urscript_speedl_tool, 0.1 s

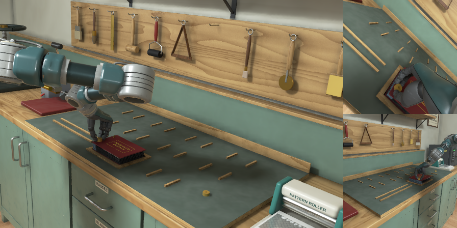R -246 542 1316, 1 100 2, 58 -2 82, 14, tips 16 34 123, 23 62 125, 6 64 125, -10 43 56, -22 42 51. Base. Camera 612, 2 31 95, 100 -6 0

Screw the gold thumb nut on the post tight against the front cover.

speedl(in_tool([0.005, 0.003, -0.001, 0.00, -0.02, 1.98]), a=5)
rq_move(255)
set_thumb([0.000, 0.014, 0.000])
set_index([-0.003, -0.009, 0.001])
set_middle([0.000, 0.000, 0.000])
set_ring([0.000, 0.000, 0.000])
set_little([0.000, 0.000, 0.000])
set_base([0.000, 0.000, 0.00])
